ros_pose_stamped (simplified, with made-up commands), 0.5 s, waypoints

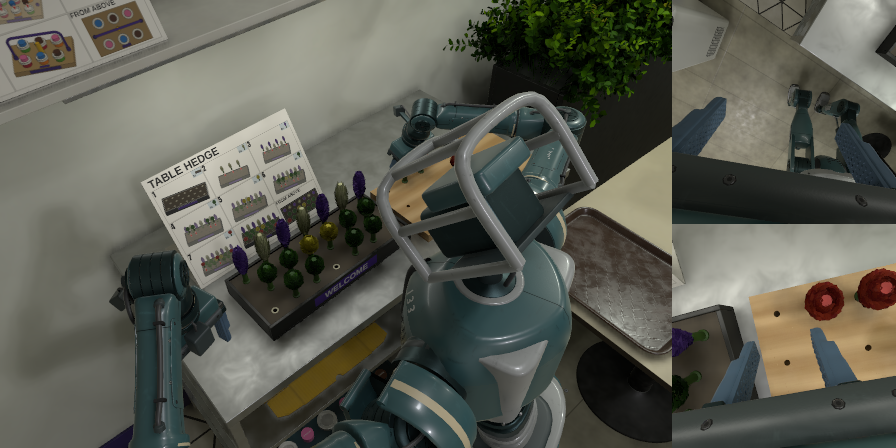R 412 -479 985, 32 -12 -94, -32 -95 1, 52. L 361 297 1183, 1 0 -100, 0 -100 0, 110. Base. Camera -81 519 1897, 41 -57 -71, -84 -53 -6
right_pose: {position: {x: 0.4119, y: -0.4791, z: 0.9848}, orientation: {x: 0.972, y: -0.157, z: 0.169, w: 0.032}}
right_gripper: {position: 0.0524}
left_pose: {position: {x: 0.3607, y: 0.2975, z: 1.1835}, orientation: {x: -1.000, y: 0.000, z: -0.005, w: 0.000}}
left_gripper: {position: 0.1100}
base: {forward: 0.0000, left: 0.0000, turn_left: 0.000}

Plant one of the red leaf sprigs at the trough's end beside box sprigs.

right_pose: {position: {x: 0.4189, y: -0.5373, z: 0.9731}, orientation: {x: 0.972, y: -0.160, z: 0.170, w: 0.034}}
left_pose: {position: {x: 0.3608, y: 0.2972, z: 1.1831}, orientation: {x: -1.000, y: 0.000, z: 0.000, w: 0.000}}
base: {forward: -0.0002, left: -0.0004, turn_left: 0.000}
